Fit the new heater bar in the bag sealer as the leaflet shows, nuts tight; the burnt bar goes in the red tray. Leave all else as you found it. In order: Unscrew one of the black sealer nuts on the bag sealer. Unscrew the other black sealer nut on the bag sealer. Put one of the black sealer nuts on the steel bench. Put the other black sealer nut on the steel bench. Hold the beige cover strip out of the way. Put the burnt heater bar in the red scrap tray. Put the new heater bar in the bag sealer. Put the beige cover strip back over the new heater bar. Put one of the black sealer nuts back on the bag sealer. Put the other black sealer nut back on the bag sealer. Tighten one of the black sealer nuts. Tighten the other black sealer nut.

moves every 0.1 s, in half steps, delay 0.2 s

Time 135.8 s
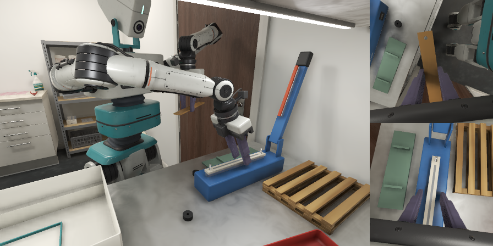C518 R548576390536591519547500412042e453500356 L504549447500600500412500547031e537464512

R457454464493466509500 L510506479500506500500
R441470451489452511500 L521510462500510500500
R430484440487444513500 L531514445500514498500e506508455
R426494432485438513500 L540520430500518498500e507512443
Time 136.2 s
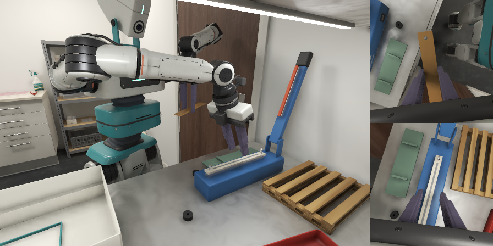C518 R543567385530593521560499420042e450497353 L505550445500600500413500549031e538465510

R425500428485436511500 L543522420498522500500e508520437
R431508426485436509500 L545524416498522500500
R435514423485436507500 L545524416498522498500
R439522427484436505500 L547522416498522498500
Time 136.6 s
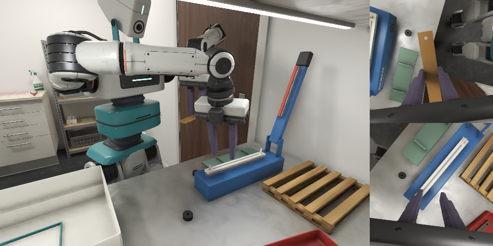C518 R527565371513597520589498454042e444497349 L513554430500600500420499560031e539468498

R442528435484436503500 L547522416498522498500
R447538449484434501500 L547522416498524498500
R454546460486434499500 L545522416498524498500
R461554471488438497500e470512483 L545522416498522500500e484538433
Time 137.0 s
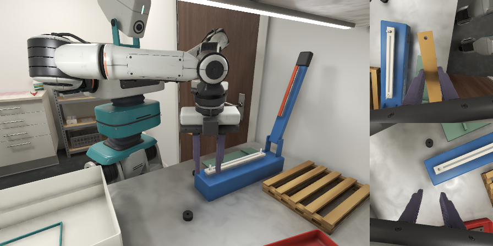C518 R513569356501599512600499501042e438498345 L523559412500600501431499573031e540476483

R466558479490442497500 L545524418498522500500e478538432
R473554486492454499500 L540526428498520498500
R479548492494466499500 L533528441498516496500
R490536495498480498500 L524526458498510498500
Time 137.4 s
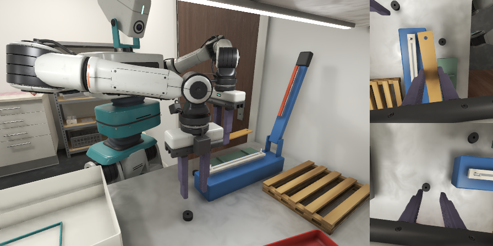C518 R505580349500600503588499547042e431502341 L532565394499600501445499583031e537485468

R496524498500492500500 L514522475498506498500
R498512500 L507518487
R500504500498500500500 L502512496
R500500500 L500506500
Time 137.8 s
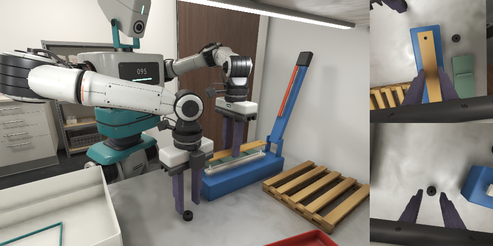C518 R502589348500600500579500561042e429505340 L538570385500600500452500588031e533492459

hold
hold
hold
L500500500
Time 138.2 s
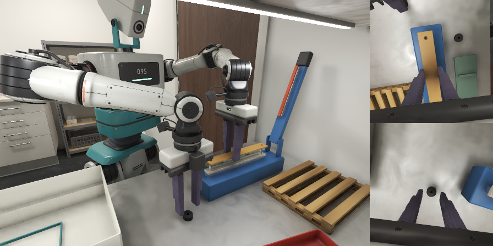C518 R502589348500600500579500561042e429505340 L538572384500600499453501588031e533493459

L500504500
L500508500500502502500
L500510500
L500510500500500500500
L500510500
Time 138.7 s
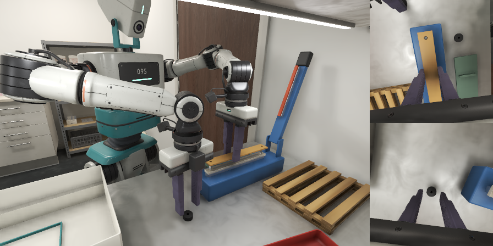C518 R502589348500600500579500561042e429505340 L538574384499600500453500588031e533494458

L500510500
L500512500
L500512500
L498512500
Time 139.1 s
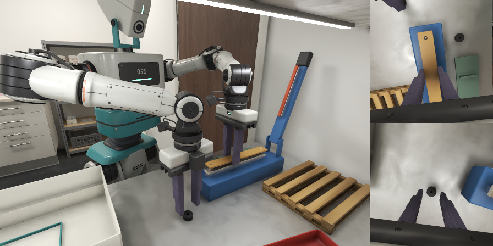C518 R502589348500600500579500561042e429505340 L538576384500600500453500588031e533495458

L498510500
L500510500
L500508500
hold
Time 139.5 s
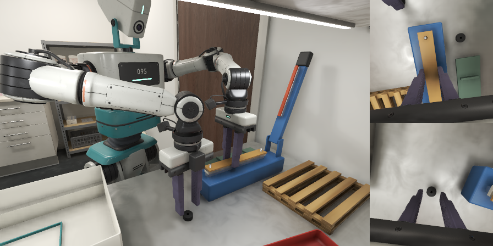C518 R502589348500600500579500561042e429505340 L538579384500600499453500588031e533497458

hold
hold
L500502500500500500515
hold
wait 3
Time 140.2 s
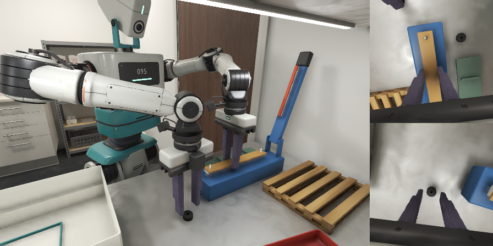C518 R502589348500600500579500561042e429505340 L538579384500600500453500588031e533497458

hold
L500494500
L500484500
L498470502500498500500
L491458509500492500500
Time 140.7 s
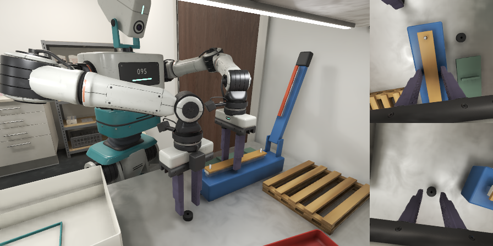C518 R502589348500600500579500561042e429505340 L538579384500600500453500588046e533497458

L478454518500482502497
L465452531500468502500
L452466542500456500500
L440486550502444500500e503450536
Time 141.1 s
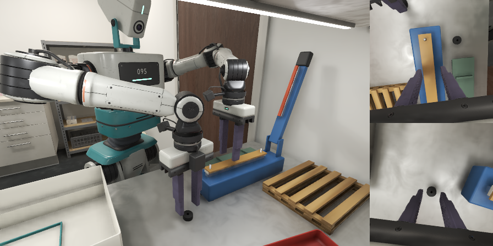C518 R502589348500600500579500561042e429505340 L534570387500600499444500583046e535489463

L436510548502438502500
L439530540502434502500
L446550527500436502500
L455564510500440500500
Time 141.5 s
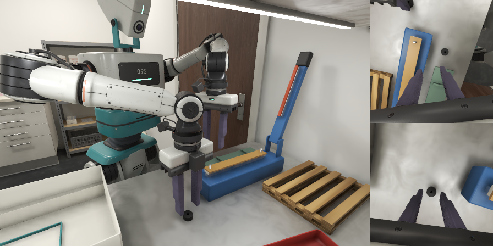C518 R502589348500600500579500561042e429505340 L522568397500600499415501553043e535481469

L462570499502448502500
L471566491500458502500
L483554489500472500500
L491536495500486500500
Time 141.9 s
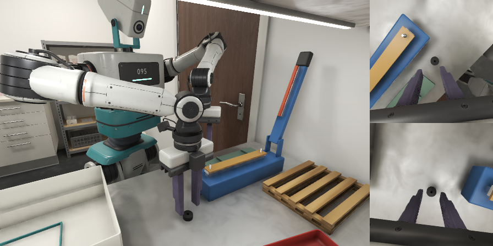C518 R502589348500600500579500561042e429505340 L512582399500600500401500513043e533484463

L496520498
hold
hold
hold
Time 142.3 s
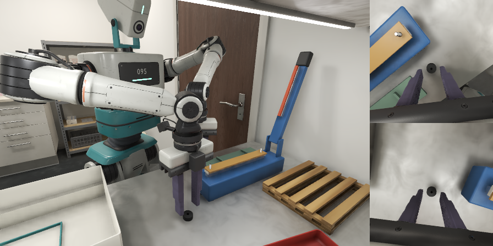C518 R502589348500600500579500561042e429505340 L511589398500600500400500503043e532486461

R500510500 L500510500
R500520500500500500497 L500520498500500500496e495504492
R498530500 L500530498
R498532500 L500532500500500500495
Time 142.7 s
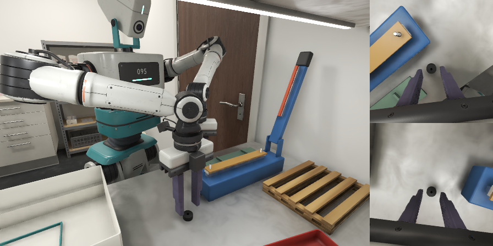C518 R502590348500600500579500561042e429506340 L511590398500600500400500504043e532487460

R500526500500500500497 L500528500
R502518500 L502516500
R500510500 L500508500
hold
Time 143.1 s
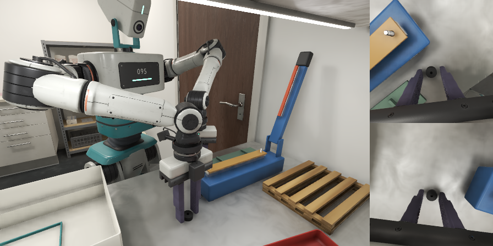C518 R501596348500600500579501561038e430509340 L511596398500600500400500504043e531489458

hold
R500500500500500500480 L500500500500500500480
hold
hold
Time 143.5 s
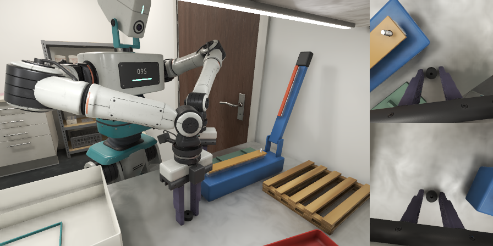C518 R501597348500600500579501561038e430509340 L511597398500600500400500504038e531490458

hold
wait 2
L500490500
R500498500 L502476500
R500488500 L506460503
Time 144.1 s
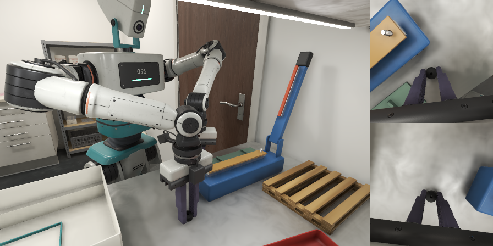C518 R501597348500600500579501561025e430509340 L511597398500600500400500504026e531490458

R500476502 L515448509
R500456502 L529436515
R502438504 L544432522
R505422512502502500500 L561436527
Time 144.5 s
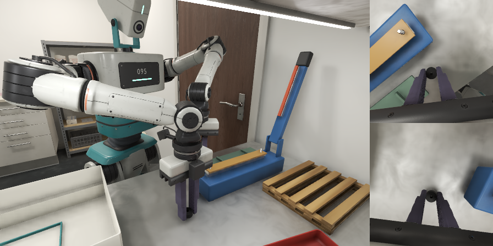C518 R501594348500600500579500561025e429508340 L513587399500600500400500504026e532486461

R510416521 L573442530
R521418534e519456514 L584448523500502500500
R531426549 L590456516
R544440562 L595464510500502498500
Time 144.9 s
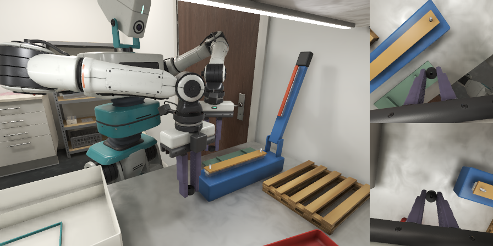C518 R504575353500600500579500561025e430499341 L529572405499600500400500504026e539479475

R554456569500498500500 L599470501502504498500
R554468565 L600474493502502500500
R547478558 L599478489500498500500
R536486543 L589480488
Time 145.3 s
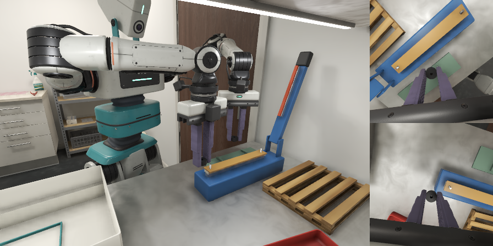C518 R513565365500600500579500561025e439494346 L548566406499600500400499506026e541481479

R523490528 L575484487500496496500
R511494513 L553490487
L533494491
L516498497
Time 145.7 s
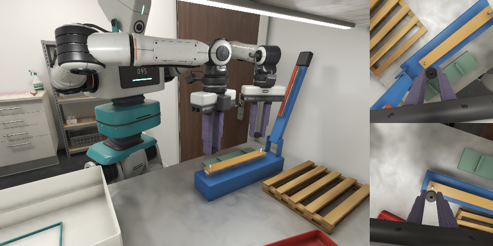C518 R520561373500600500579500561025e448493353 L566562403499600500400499504026e541486474

L506498499
hold
hold
R498512500 L500512498
R496526504 L499524494
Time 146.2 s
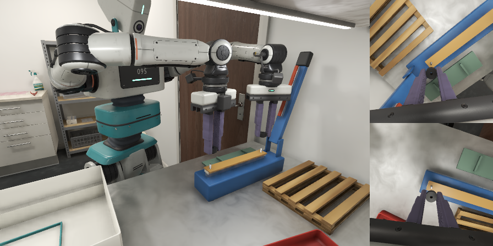C518 R520561373500600500579500561025e448493353 L569561402500600500400500504026e540488471

R495538507 L499538492e499514490
R494540505 L499542492e499516490
R496536502 L499536494e501518494
R500528502 L500528498e502512498
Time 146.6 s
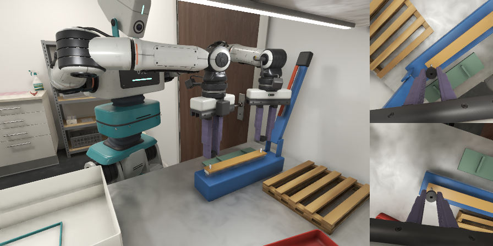C518 R519567374500600500579500561025e448496352 L569567401500600500400500504026e540491470

R500520502 L500520500
R500516500 L500516500
R500512500 L500512500
R500510500 L502510500
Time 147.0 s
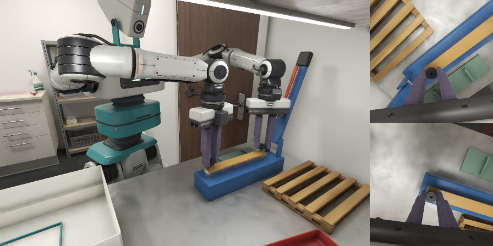C518 R519573374500600500579500561025e448498352 L569573401500600500400500504026e540493469

hold
L500502500
hold
hold
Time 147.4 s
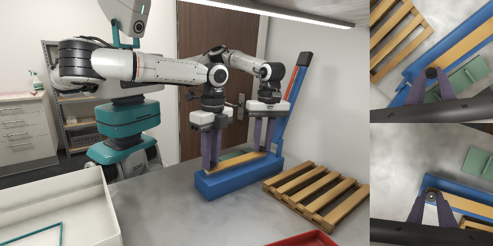C518 R519575374500600500579500561025e448499352 L569574401500600500400500504026e541494469

R498502500500546500500 L500502500500546500500
R498502500500592500500e502488504 L500502500500594500500
R498502500500610500500 L500502500500610500500
R498502500500612500500 L500502500500612500500
R498502500500612500500 L500502500500612500500
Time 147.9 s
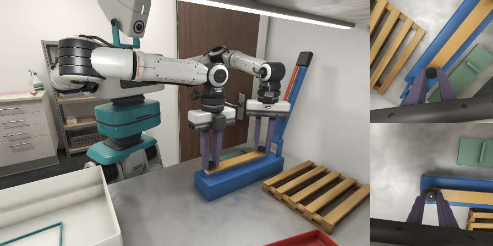C518 R519575374500600500597500522025e448497352 L569574401500600500411500546026e541495470

R498502500500612500500e500486504 L500502500500612500500
R498502500500614500500 L500502500500612500500
R498502500500614500500 L500502500500612500500e502506502
R498502500500612500500 L500502500500612500500
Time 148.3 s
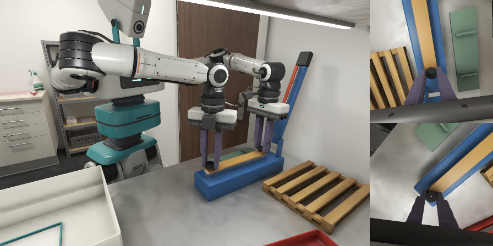C518 R520575374500600500582500443025e449494353 L569574401500600500474500597026e542498470

R498502500500604500511 L500502500500604500510
R498502500500568500500 L500502500500568500500
R498502500500520500500 L500502500500520500500
R500500500500460498500 L500502500500460500500
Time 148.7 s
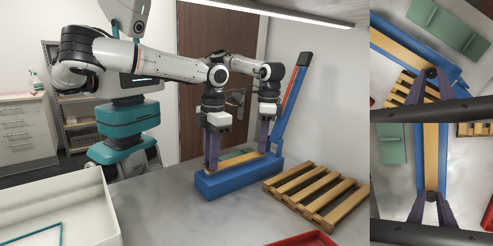C518 R520575374500600500524500403025e449493354 L569574401500600500544500590026e543499471

R500500500500414500500e498504498 L500500500500412500500e498490496
R500500498500394500500 L500498500500392500500
R502500498500388500500 L502500500500390500500
R500500500500388500500 L500500500500388500500
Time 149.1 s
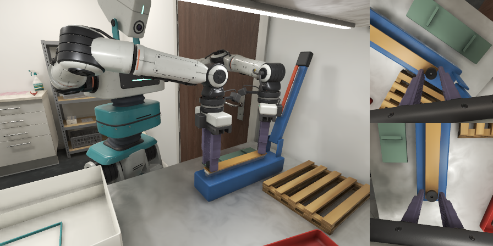C518 R519575374500600500553500415036e448494353 L569575401500600500513500599036e542498470

R500500500500390500500 L500500500500388500500
R500500500500390500500 L500500500500390500500e494486499
R500500500500388500500 L500500500500390500500
R500500500500388500500e502504500 L500500498500388500500
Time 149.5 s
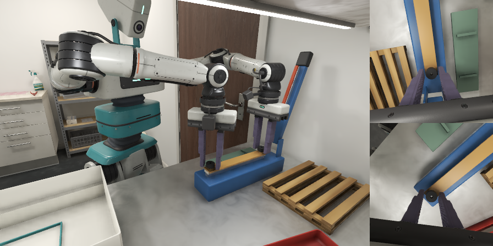C518 R519575374500600500596500473036e448496352 L569575401500600500443500582036e542497470

R500500500500396500484 L500500500500396500484
R500500500498434500500 L500498500498434500500
R500500500498482500500 L500500500498482500500
R500500502500540500500 L500500500500540500500
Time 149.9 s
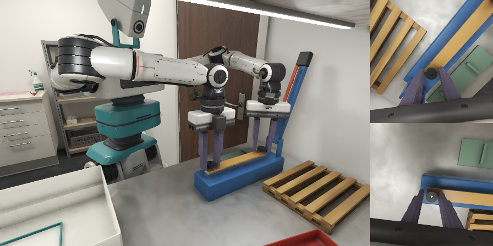C518 R519575374500600500582500557036e448498352 L569575401500600500400500509036e541494469

R500500500500588500500 L500502500500586500500
R500500500500608500500 L500502500500608500500
R498500500500610500500 L500502500500612500500
R498500500502612500500e498486502 L500502500500612500500
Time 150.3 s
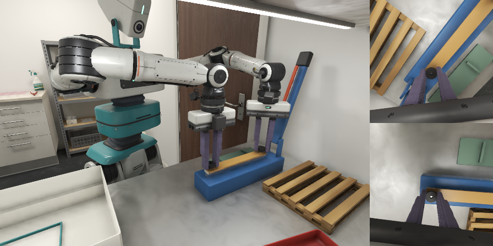C518 R519575374500600500595500532026e448498352 L569575401500600500407500536026e541495470

R498500500502612500500 L500502500500612498500
R498500500500610500500 L500502500500612498500
R498500500500610500500 L500502500500610500500e500502502
R498500500500612500500 L500502500500610500500
